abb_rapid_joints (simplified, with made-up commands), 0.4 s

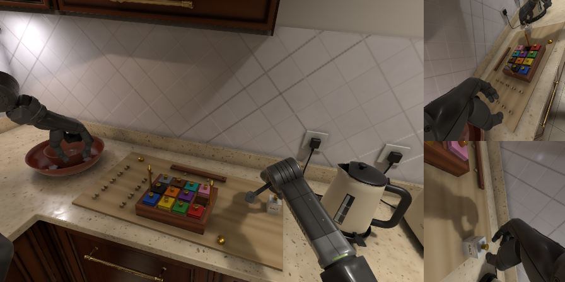R joints 88 48 -70 84 57 -66 -10, 652 -321 97, 31 -44 -84, 82 58 0, 15, tips 15 26 124, 15 68 125, 6 44 74, -10 40 66, -22 39 60. L joints 115 65 -77 107 100 -83 17, 443 260 224, 0 0 -100, -87 50 0, 29, tips 15 -25 124, 23 -69 125, 6 -69 125, -10 -41 65, -21 -39 59. Torso joints 274. Base. Camera 46 -227 588, 85 20 -49, 28 -96 8
T_ROB_R: MoveAbsJ [87.8,48.1,-70.1,83.8,56.9,-65.7,-9.8], v10, fine, tool0;
T_ROB_R: g_MoveTo 14.8;
T_ROB_R: Set_thumb [15.4,25.9,124.5];
T_ROB_R: Set_index [15.5,67.5,125.5];
T_ROB_R: Set_middle [6.4,43.9,74.2];
T_ROB_R: Set_ring [-9.7,40.4,65.7];
T_ROB_R: Set_little [-21.6,39.5,59.5];
T_ROB_L: MoveAbsJ [115.2,64.7,-76.7,107.0,99.6,-82.9,16.9], v10, fine, tool0;
T_ROB_L: g_MoveTo 29.2;
T_ROB_L: Set_thumb [15.4,-24.8,124.1];
T_ROB_L: Set_index [23.4,-69.1,125.4];
T_ROB_L: Set_middle [6.3,-68.8,124.8];
T_ROB_L: Set_ring [-9.7,-40.7,65.3];
T_ROB_L: Set_little [-21.0,-39.1,58.8];
Set_torso [273.8];
Set_base [0.0,0.0,0.0];

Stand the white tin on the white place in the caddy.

T_ROB_R: MoveAbsJ [87.4,48.4,-70.1,84.1,56.6,-65.3,-9.6], v10, fine, tool0;
T_ROB_R: g_MoveTo 14.9;
T_ROB_R: Set_thumb [15.5,26.0,124.5];
T_ROB_R: Set_index [15.4,67.5,125.6];
T_ROB_R: Set_middle [6.3,44.0,74.3];
T_ROB_R: Set_ring [-9.8,40.5,65.6];
T_ROB_R: Set_little [-21.4,39.1,59.6];
T_ROB_L: MoveAbsJ [115.2,64.7,-76.7,107.0,99.6,-82.8,16.9], v10, fine, tool0;
T_ROB_L: g_MoveTo 31.8;
T_ROB_L: Set_thumb [14.9,-22.7,124.4];
T_ROB_L: Set_index [23.6,-70.4,125.5];
T_ROB_L: Set_middle [6.3,-69.6,125.2];
T_ROB_L: Set_ring [-9.8,-40.9,66.0];
T_ROB_L: Set_little [-21.3,-38.8,59.0];
